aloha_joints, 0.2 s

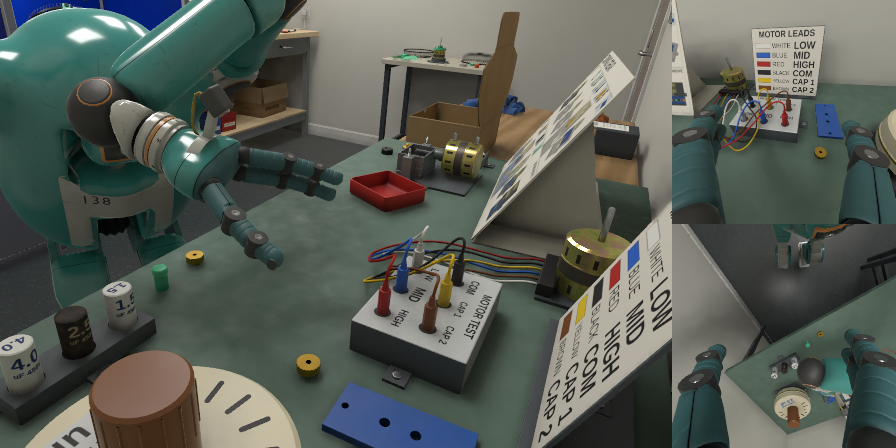R joints 160 63 -71 96 136 -115 -8, 355 -110 333, 0 0 -100, 0 100 0, 126, tips 0 -75 146, 12 74 147, -12 74 147. L joints 148 30 -115 89 -117 99 30, 655 95 137, 72 61 -33, 62 -78 -10, 126, tips 0 75 146, 12 -74 147, -12 -74 146. Torso joints 346. Base. Camera 1033 -115 338, -75 50 -44, 53 84 5
[2.577, 0.527, -2.005, 1.554, -2.049, 1.727, 0.516, 1.00, 0.000, 0.075, 0.146, 0.012, -0.074, 0.147, -0.012, -0.074, 0.146, 2.794, 1.099, -1.242, 1.669, 2.379, -2.009, -0.147, 1.00, 0.000, -0.075, 0.146, 0.012, 0.074, 0.147, -0.012, 0.074, 0.147, 0.346, 0.000, 0.000, 0.000]

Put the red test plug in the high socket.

done
